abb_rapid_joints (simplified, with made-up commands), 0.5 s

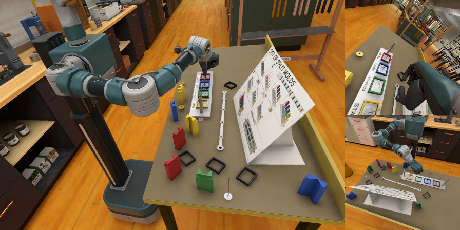R joints 88 17 -85 86 96 -50 -12, 540 176 1019, 4 14 -99, 20 97 15, 6, tips 17 32 106, 18 63 108, 6 43 74, -10 40 66, -22 39 60. Torso joints 685. Base. Camera 640 -692 1481, -27 73 -62, 96 23 -14
MoveAbsJ [87.6,16.9,-84.6,86.3,95.5,-49.8,-12.4], v10, fine, tool0;
g_MoveTo 6.3;
Set_thumb [17.3,31.7,106.1];
Set_index [18.1,62.7,108.3];
Set_middle [6.2,43.3,73.9];
Set_ring [-9.9,40.3,65.9];
Set_little [-21.6,39.2,59.5];
Set_torso [685.5];
Set_base [0.0,0.0,0.0];

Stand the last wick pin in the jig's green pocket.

MoveAbsJ [87.4,34.7,-85.3,95.0,94.2,-48.6,-8.9], v300, fine, tool0;
g_MoveTo 6.5;
Set_thumb [17.3,31.6,106.1];
Set_index [18.1,62.6,108.3];
Set_middle [6.2,43.5,73.2];
Set_little [-20.9,39.3,58.9];
Set_torso [689.2];
